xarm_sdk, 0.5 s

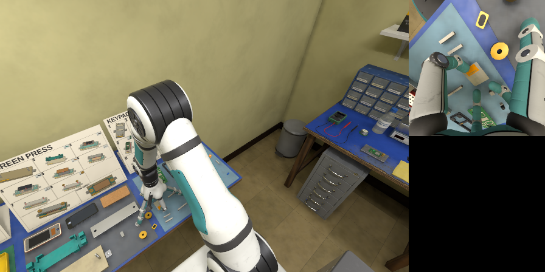R 489 34 19, -8 -1 -100, 100 3 -8, 50, tips 0 -35 137, 104 -34 136, 19 26 134, -19 26 134, -104 -34 136. Base. Camera 9 138 849, 58 -43 -69, -60 -80 0
arm.set_servo_cartesian([488.6, 34.4, 18.5, -175.6, 0.3, 91.6])
arm.set_gripper_position(270)
arm.move_thumb(0.0, -34.9, 136.8)
arm.move_index(104.3, -33.9, 136.3)
arm.move_middle(19.0, 26.1, 134.3)
arm.move_ring(-19.0, 25.9, 134.1)
arm.move_little(-104.1, -34.0, 136.5)
base.move(0.0, 0.0, 0.0)

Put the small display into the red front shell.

arm.set_servo_cartesian([489.1, 34.5, 34.7, -175.6, 0.3, 91.6])
arm.set_gripper_position(289)
arm.move_thumb(0.0, -35.0, 136.3)
arm.move_index(110.8, -36.3, 130.9)
arm.move_middle(20.8, 28.5, 136.9)
arm.move_ring(-20.7, 28.3, 136.8)
arm.move_little(-114.0, -37.0, 127.6)
